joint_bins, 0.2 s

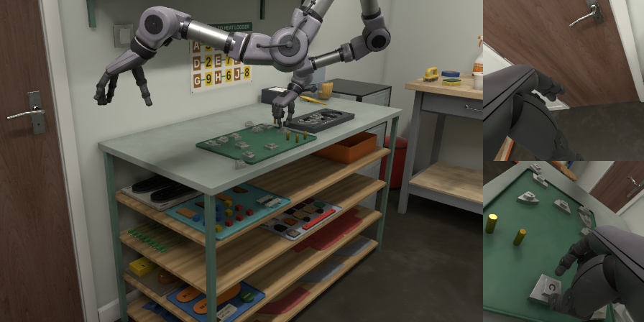R joints -27 22 98 60 -47 -65, 260 -301 896, 3 5 -100, 68 73 6, 13, tips 15 27 124, 22 67 126, 5 43 74, -11 40 66, -27 38 59. L joints 22 22 85 23 -70 -2, 592 425 1133, 0 0 -100, -100 0 0, 96, tips 15 12 123, 26 -105 124, 5 -106 125, -16 -106 122, -40 -102 103. Torso joints 727. Base. Camera 73 1468 1389, 19 -92 -35, -98 -20 1

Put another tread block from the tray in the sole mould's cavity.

131 126 120 131 129 121 35 128 128 128 128 128 128 128 128 128 128 128 128 128 128 128 128 128 128 128 128 128 255 128 128 128 128 128 128 128 128 128 128 128 128 128 128 128 128 128 128 128
